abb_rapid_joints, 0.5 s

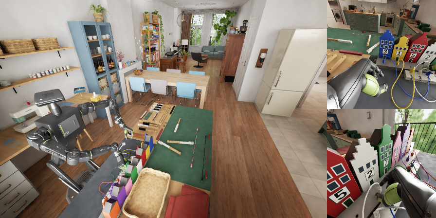R joints 67 1 -92 58 16 -80 150, 661 -17 56, 58 21 -79, 41 -91 6, 12, tips 15 28 125, 15 65 125, 6 43 70, -10 40 65, -22 39 59. L joints 67 70 -89 116 29 -37 114, 515 235 121, 26 -58 -77, -91 -42 1, 11, tips 15 -29 124, 15 -65 125, 6 -43 74, -9 -40 66, -21 -39 59. Torso joints 436. Base. Camera 1186 -653 1077, -27 82 -51, 95 31 -2
T_ROB_R: MoveAbsJ [67.2,0.9,-91.9,57.8,16.5,-80.1,149.9], vmax, fine, tool0;
T_ROB_R: g_MoveTo 11.7;
T_ROB_R: Set_thumb [14.8,27.7,124.6];
T_ROB_R: Set_index [14.9,65.3,125.2];
T_ROB_R: Set_middle [6.4,43.4,70.4];
T_ROB_R: Set_ring [-9.8,40.0,65.0];
T_ROB_R: Set_little [-21.5,39.1,58.5];
T_ROB_L: MoveAbsJ [67.3,69.6,-89.1,115.6,29.4,-37.2,113.5], vmax, fine, tool0;
T_ROB_L: g_MoveTo 10.7;
T_ROB_L: Set_thumb [14.9,-28.6,124.3];
T_ROB_L: Set_index [15.5,-65.1,125.2];
T_ROB_L: Set_middle [6.3,-43.4,74.4];
T_ROB_L: Set_ring [-9.5,-40.4,65.6];
T_ROB_L: Set_little [-21.4,-39.1,59.5];
Set_torso [436.4];
Set_base [0.0,0.0,0.0];

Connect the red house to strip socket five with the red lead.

T_ROB_R: MoveAbsJ [67.7,3.1,-91.4,62.7,16.6,-82.9,150.0], vmax, fine, tool0;
T_ROB_R: g_MoveTo 11.5;
T_ROB_R: Set_thumb [15.2,28.1,124.4];
T_ROB_R: Set_index [15.5,65.8,125.2];
T_ROB_R: Set_middle [6.4,43.3,74.4];
T_ROB_R: Set_ring [-9.8,40.2,66.4];
T_ROB_R: Set_little [-21.3,38.8,59.5];
T_ROB_L: g_MoveTo 10.4;
T_ROB_L: Set_thumb [15.0,-29.4,124.3];
T_ROB_L: Set_index [15.3,-65.3,125.2];
T_ROB_L: Set_middle [6.3,-43.4,74.5];
T_ROB_L: Set_ring [-9.5,-40.6,65.7];
T_ROB_L: Set_little [-21.2,-39.2,59.8];
